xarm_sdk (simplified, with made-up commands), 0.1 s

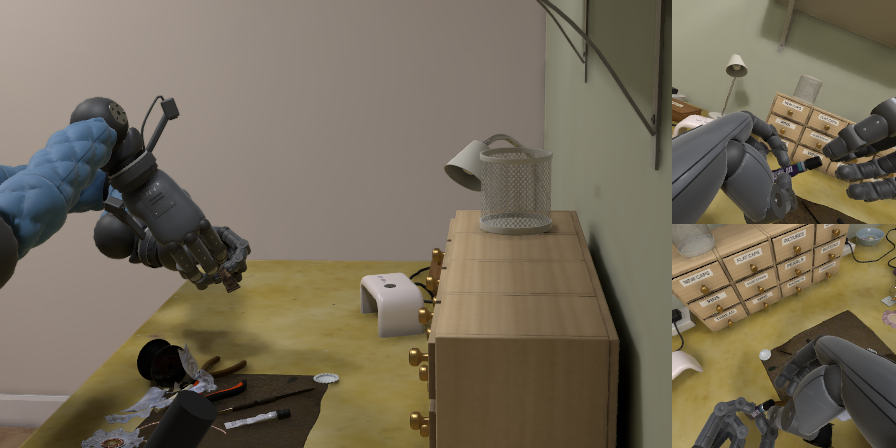R 597 81 953, 15 66 -73, 64 -63 -43, 23, tips 17 27 123, 25 66 125, 6 67 125, -14 66 121. L 611 129 901, 55 -73 -41, -84 -47 -27, 1, tips 18 -33 107, 25 -56 110, 6 -44 68, -13 -41 60. Camera 985 -1247 1303, -15 96 -23, 99 15 -3
right.set_servo_cartesian([596.6, 81.3, 952.8, -149.4, -31.4, 28.5])
right.set_gripper_position(205)
right.move_thumb(17.0, 26.9, 123.4)
right.move_index(25.3, 66.4, 125.0)
right.move_middle(5.6, 66.7, 124.7)
right.move_ring(-14.3, 66.4, 121.4)
left.set_servo_cartesian([610.7, 128.9, 901.2, -146.1, -60.6, -90.8])
left.set_gripper_position(9)
left.move_thumb(17.7, -32.6, 107.2)
left.move_index(24.7, -56.0, 110.1)
left.move_middle(5.6, -44.3, 68.2)
left.move_ring(-13.3, -41.3, 60.0)

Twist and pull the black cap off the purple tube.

right.set_servo_cartesian([597.3, 81.5, 952.2, -143.4, -23.8, 15.5])
right.set_gripper_position(206)
right.move_thumb(16.9, 26.5, 123.4)
right.move_index(25.4, 66.5, 124.5)
right.move_middle(5.6, 66.6, 124.1)
right.move_ring(-14.9, 66.5, 121.4)
left.set_servo_cartesian([610.6, 128.8, 901.7, -133.3, -61.2, -95.5])
left.set_gripper_position(0)
left.move_thumb(18.2, -36.0, 105.9)
left.move_index(24.7, -52.1, 107.8)
left.move_middle(5.6, -44.1, 67.6)
left.move_ring(-13.5, -41.6, 59.7)
